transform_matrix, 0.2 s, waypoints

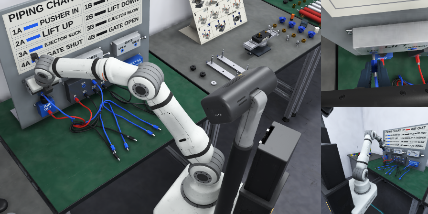R 759 121 218, 49 -13 -86, -27 -96 0, 11. Base. Camera -219 809 1222, 37 -62 -69, -83 -55 4
matrix: 0.831 -0.266 0.488 0.759 -0.231 -0.964 -0.133 0.121 0.505 -0.002 -0.863 0.218; gripper: 0.011
base: 0.000 0.000 0.000

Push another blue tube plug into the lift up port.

matrix: 0.831 -0.266 0.488 0.764 -0.231 -0.964 -0.133 0.119 0.506 -0.002 -0.863 0.218; gripper: 0.000
